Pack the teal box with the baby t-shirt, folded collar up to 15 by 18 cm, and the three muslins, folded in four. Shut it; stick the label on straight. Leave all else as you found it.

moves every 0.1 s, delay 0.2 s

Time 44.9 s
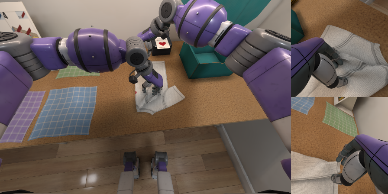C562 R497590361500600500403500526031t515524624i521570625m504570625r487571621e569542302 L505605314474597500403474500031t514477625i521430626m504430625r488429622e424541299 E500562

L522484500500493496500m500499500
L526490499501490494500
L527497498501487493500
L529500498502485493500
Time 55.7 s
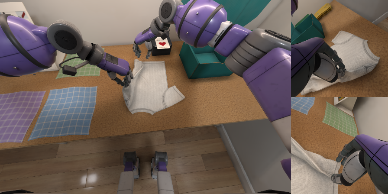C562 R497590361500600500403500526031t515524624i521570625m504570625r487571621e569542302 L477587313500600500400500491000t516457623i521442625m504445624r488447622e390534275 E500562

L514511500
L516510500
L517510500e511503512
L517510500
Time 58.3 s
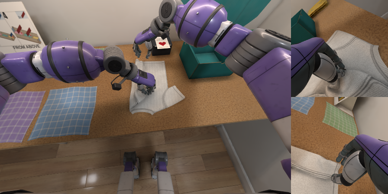C562 R497590361500600500403500526031t515524624i521570625m504570625r487571621e569542302 L502605313500600500400500491001t515459623i521442625m504444625r488445622e408545290 E500562

L504498500t500503500i500498500m500498500r500498500
L503499500t500506500i500494500m500494500r500494500e503496503
L503499500t500505500i500495500m500495500r500495500
hold
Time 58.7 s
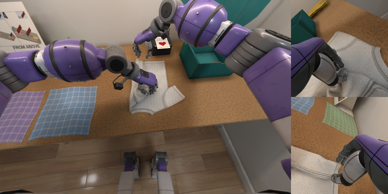C562 R497590361500600500403500526031t515524624i521570625m504570625r487571621e569542302 L503604313500600500400500491016t515469624i521438625m504438625r488437622e409545291 E500562

hold
hold
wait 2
L501491500t500503500i500497500m500497500r500497500
L503482500t500502500i500498500m500498500
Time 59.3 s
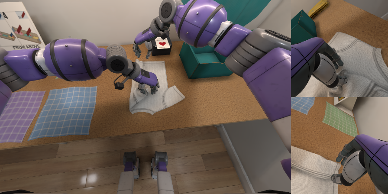C562 R497590361500600500403500526031t515524624i521570625m504570625r487571621e569542302 L504604313500600500400500491026t515474624i521433625m504432626r488433622e410544291 E500562

L508477500500498500500t500504500i500495500m500496500r500495500
L514477499500495500500i500497500
L523480499500493500500
L530485500500491500500
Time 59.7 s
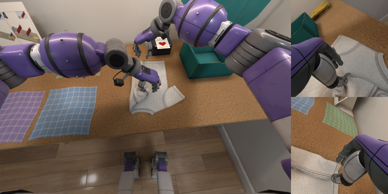C562 R497590361500600500403500526031t515524624i521570625m504570625r487571621e569542302 L505598313500600500400500490031t515476624i521430625m504430626r488429622e410541292 E500562

L534493500500490500500
L534499500500489500500e531501514
L533505500500489500500
L532507500500488500500
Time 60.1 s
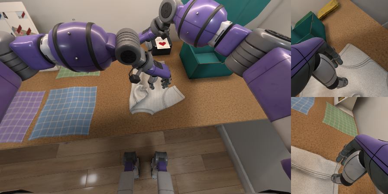C562 R497590361500600500403500526031t515524624i521570625m504570625r487571621e569542302 L517592313500600500402500478035t515478624i521428625m504428626r488427622e420540298 E500562

L531510499500488500500
L531511499501488499500
L528516499501489499500
L524519498500491500500
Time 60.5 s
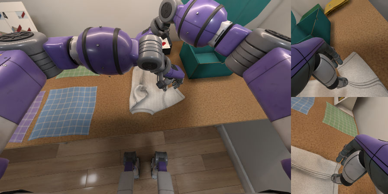C562 R497590361500600500403500526031t515524624i521570625m504570625r487571621e569542302 L530595313499600499408499462035t515478624i521428625m504428626r488427622e433543302 E500562

L518518499500494500500
L512513500501496500500
L505508500
hold
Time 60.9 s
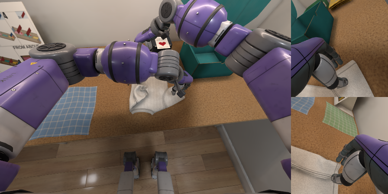C562 R497590361500600500403500526031t515524624i521570625m504570625r487571621e569542302 L541601313500600500413500450035t515478624i521428625m504428626r488427622e444550302 E500562

hold
L500500500
L500501500
L501505500e501500500
L502510501e502503499
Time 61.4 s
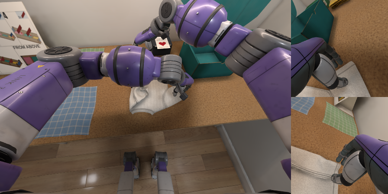C562 R497590361500600500403500526031t515524624i521570625m504570625r487571621e569542302 L542604313500600500414500448035t515478624i521428625m504428626r488427622e446551302 E500562

L502509501e502503499
L500507500
L500505500
L500505500
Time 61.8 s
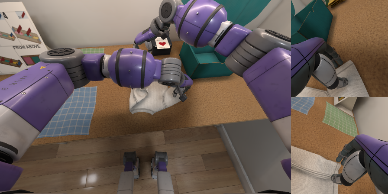C562 R497590361500600500403500526031t515524624i521570625m504570625r487571621e569542302 L543607313500600500414500448035t515478624i521428625m504428626r488427622e446552301 E500562

hold
hold
L499502499t501498500i500502500m500502500r500502500
L498502499t501494499m500502499r500507500
L497502499t502489498i500505499m500503499
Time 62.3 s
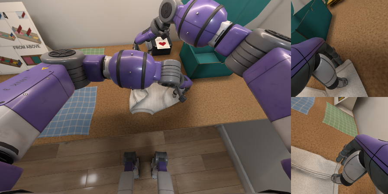C562 R497590361500600500403500526031t515524624i521570625m504570625r487571621e569542302 L543608313500600500414500448035t514478624i521428625m504428626r488427622e447553301 E500562

L497502498t502485497i500507499m500504499
hold
L498501499t501491498i500505499m500504499r500502500
L497500499t501494499i500504499m500504500r500503500
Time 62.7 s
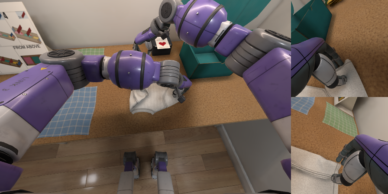C562 R497590361500600500403500526031t515524624i521570625m504570625r487571621e569542302 L542608312500600500414500448022t515470623i521433625m504431625r488434622e446553301 E500562

L497500499i500504499r500504500
L498500499t500497500m500503500
L498500498t500496499i500503499m500503499r500503500
L498500498i500503500
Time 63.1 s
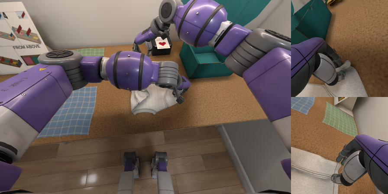C562 R497590361500600500403500526031t515524624i521570625m504570625r487571621e569542302 L541608312500600500414500448008t516461621i521439624m504436624r488437622e445553301 E500562

L498500499t500497499i500503500m500502500r500502500
L498500499m500502500r500502500
L498500499t500497499i500503499m500502500r500502500
Lm500502500
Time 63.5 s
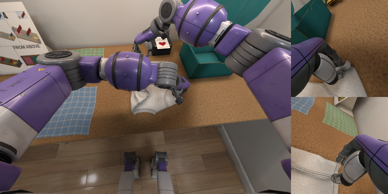C562 R497590361500600500403500526031t515524624i521570625m504570625r487571621e569542302 L540608311500600500414500448003t516458621i521441624m504439624r488440622e444554301 E500562

Lr500501500
Lr500501500
Li500503500m500501500
hold
Lt500497500m500501500r500501500
L500501500t500496500i499504499m500502500
Lt500495499r500502500
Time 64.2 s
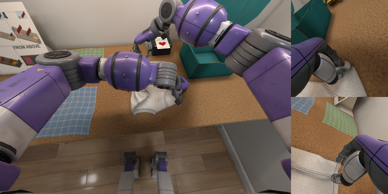C562 R497590361500600500403500526031t515524624i521570625m504570625r487571621e569542302 L540608311500600500414500448001t516457621i521442624m504441624r488442622e443554301 E500562

Li500505498m500503499
Lt501494498r500502500
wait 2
L498496500
L496491500
L493486500500501500500t500495498
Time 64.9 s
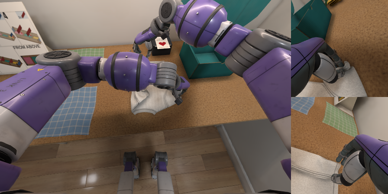C562 R497590361500600500403500526031t515524624i521570625m504570625r487571621e569542302 L540608311500600500414500448000t516457622i521442624m504442624r488445622e443554301 E500562

L491483499499503500500i499506499
L490482499500506500500
L489483500500508500500
L487484500500510500500t500494498i500506498m500502500r500501500e484482502
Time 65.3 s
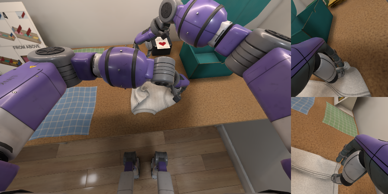C562 R497590361500600500403500526031t515524624i521570625m504570625r487571621e569542302 L537603311500600500413500450000t516457622i521442624m504443624r488445622e440551301 E500562

L486485500500510500500
L486486500499510500500
L485486500499511500500t500493498r500501500
L484487500500511500500i499506498
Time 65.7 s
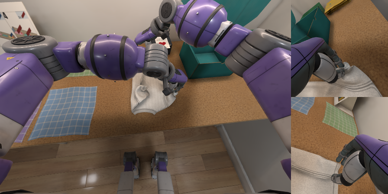C562 R497590361500600500403500526031t515524624i521570625m504570625r487571621e569542302 L532596311500600501408500462000t516457622i521443625m504444624r488445622e434544302 E500562

L483488500500512500500m500502499
L483489500500512500500t500492497i500507498r500501500
L483490500500511500500
L486493500500509500500m500502499
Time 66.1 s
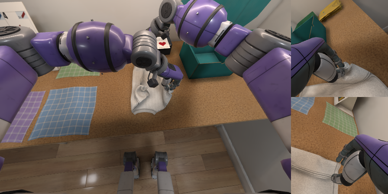C562 R497590361500600500403500526031t515524624i521570625m504570625r487571621e569542302 L525591311500600500403500477000t516457622i520442625m504444624r488446622e427539301 E500562

L490495500499506500500
L495498500499503500500
hold
hold
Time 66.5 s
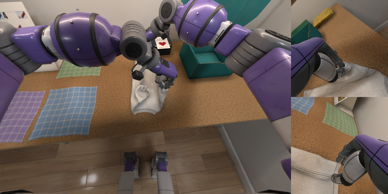C562 R497590361500600500403500526031t515524624i521570625m504570625r487571621e569542302 L519587311500600500400500491000t516457622i521443625m504444624r488447622e421537299 E500562

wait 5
R501500500t500499500i500501500m500501500r500501500 L499500500
R504500499t500497500i500503500m500503500r500503500 L496501500500502500500
R508500499500499500500 L493503500500504500500
R513500498500498500500 L491504500500506500500
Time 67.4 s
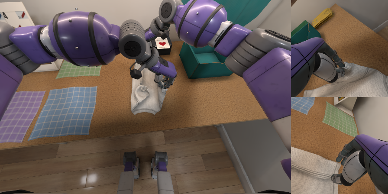C562 R497590361500600500403500526032t515524624i521570625m504570625r487571621e569542302 L519587311500600500400500491000t516457622i521443625m504444624r488447622e421537299 E500562

R516501498500497500500 L489505501500507500500e493499497
R517501498500497500500t500499500 L488506501500507500500
R517501498500497500500 L488506500500507500500
R517501497500497500500 L489506500500507500500
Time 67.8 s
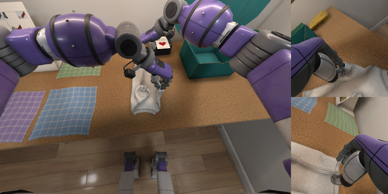C562 R502590361500600500403500523037t515521624i521573625m504573625r487574621e573542301 L515589311501600500400500499000t516457622i521443625m504444624r488447622e418537298 E500562

R517502498500496500500e509499497 L489507500500507500500
R517502498500496500500e509498497 L489508500500507501500
R516502498500496500500 L489508500500507501500
R515504497499496500500 L490508500500507500500
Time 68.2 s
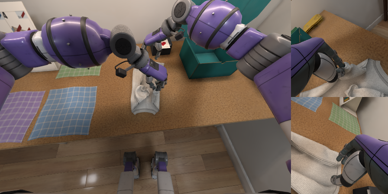C562 R509590359500600500402500519038t515520624i521573625m504573625r487574621e577543299 L510591311501600500400501509000t516457622i521443625m504444624r488447622e415538296 E500562

R516504498499496500500 L490508500500506500500
R516505498500496500500 L490509500500506500500
R515507498500495499500 L490509500500506500500
R515508498500495499500 L491509499500506500500
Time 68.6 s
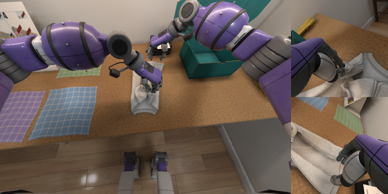C562 R516592359500600500401500513038t515520624i521573625m504573625r487574621e581543298 L506595311500600500402500519000t516457622i521443625m504444624r488447622e413540294 E500562

R515508498500496500500 L491509500500506500500
R512506498500497500500 L493508500500505500500
R508505498500498500500 L495506500500504500500
hold
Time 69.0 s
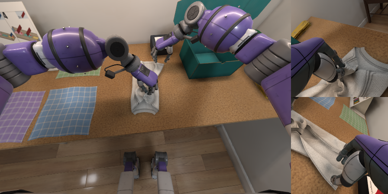C562 R522595358500600500400500506038t515520624i521573625m504573625r487574621e583545296 L502599310500600500404500528000t516457622i521443625m504444624r488447622e412543293 E500562

R501501500
hold
hold
R499502501500503500500t500502500i500498500m500497500r500498500
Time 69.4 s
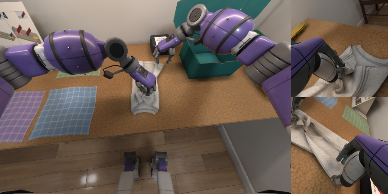C562 R524596357500600500400500504038t515520624i521573625m504573625r487574621e584545295 L501600310501600500405500531000t516457622i521443625m504444624r488447622e411543292 E500562

R498504503500506500500t500503500i500499500m500499500r500497500
R498507504500510500500t501508499i500497500m500498500
R497509504500512500500t501500500i501500500
R497511504500514500500t500504500i500497500m500498500
R497511503500513500500t499498501i500499500m500499500e505501497
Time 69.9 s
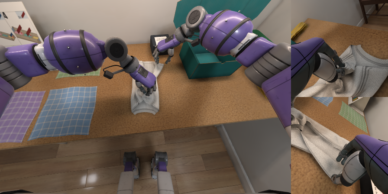C562 R524598358500600500401500512032t515524624i521572625m504571625r487571621e584546295 L501600310500600500405500531000t516457622i521443625m504444624r488447622e411543292 E500562

R497513503500510500500
R497513503500507500500t500498500
R498512502500505500500
R499509501
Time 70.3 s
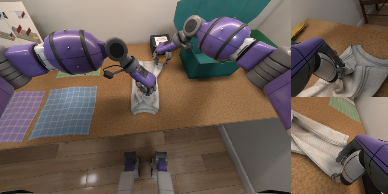C562 R522602360500600500405500530030t515524625i521570625m504570625r487571621e585547294 L501600310500600500405500531000t516457622i521443625m504444624r488447622e411543292 E500562

R499506500
R499505500
R500505500
R500505500i500501500
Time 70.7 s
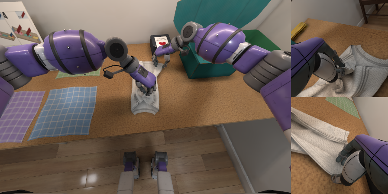C562 R522607360500600500406500534031t515524624i521570625m504570625r487571621e585549294 L501600310500600500405500531000t516457622i521443625m504444624r488447622e411543292 E500562

hold
hold
Ri500502501
Rr500497500
R499502500t500506499i500499500m500499500r500494500
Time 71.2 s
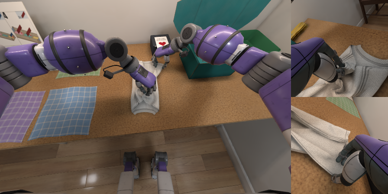C562 R522608360500600500406500534031t515524624i521569625m504570625r487571621e584550294 L501600310500600500405500531000t516457622i521443625m504444624r488447622e411543292 E500562

R498502501t501511498i500495499m500497499
R497503501t501514497i500494499m500496499
R498502501t501511497i500495499m500496499r500498500
R498502501t500507498i500496499m500497499r500498500
R498501501t500504499i500497499m500497500r500497500
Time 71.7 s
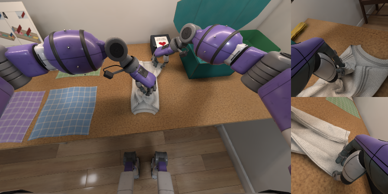C562 R521608361500600500406500534017t516533622i521565624m504567624r487565621e584550294 L501600310500600500405500531000t516457622i521443625m504444624r488447622e411543292 E500562

R498501501
R498501501t500502500i500498500m500498500r500498500
R498500501t500502500i500498500m500498500r500498500
R498500501
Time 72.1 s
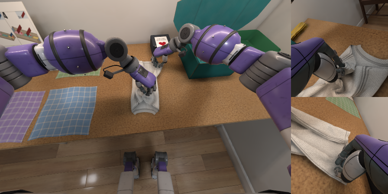C562 R520608361500600500406500534006t516540621i521560623m504563624r487562621e583550294 L501600310500600500405500531000t516457622i521443625m504444624r488447622e411543292 E500562

R498501501t500502500i500498500m500498500r500498500
R498501501t500502500r500498500
Rt500502500
Rt500502500i500499501m500499501r500498500
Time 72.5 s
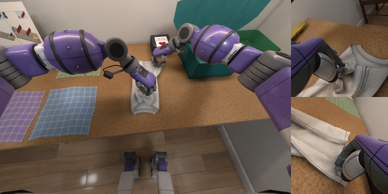C562 R519608361500600500406500534001t516542621i521557623m504560623r487560621e582550295 L501600310500600500405500531000t516457622i521443625m504444624r488447622e411543292 E500562

R500500500t500502499
Rt500503499i500498500m500498500r500498500
Rr500498500
Rt500503499i500498499m500498499
hold
Rt500503499m500499500r500499500
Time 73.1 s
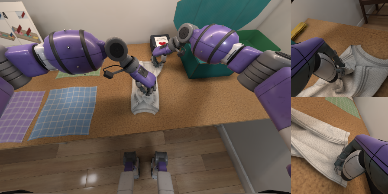C562 R519608361500600500406500534000t516544621i521555623m504557624r487556621e582550295 L501600310500600500405500531000t516457622i521443625m504444624r488447622e411543292 E500562

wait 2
Ri499497500
Rm500499500
Rt500503499
Rt501504499i500497499m500499500r500499500
Rm500499500
Rt501505499r500499500
R499498501i500497499m500499500r500499500
R499494501i500496499
R497491502t501505498m500499500r500499500
